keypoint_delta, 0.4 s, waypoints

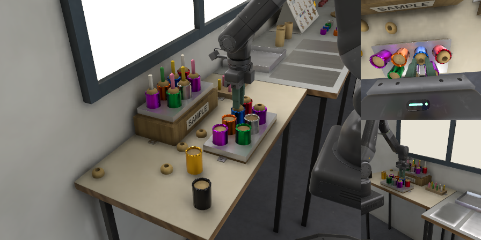R 150 510 965, 0 100 0, 52 0 85, 22. Base. Camera 607, -3 50 86, 100 7 0

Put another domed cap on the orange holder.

R442489486484500473517501524 B500500500
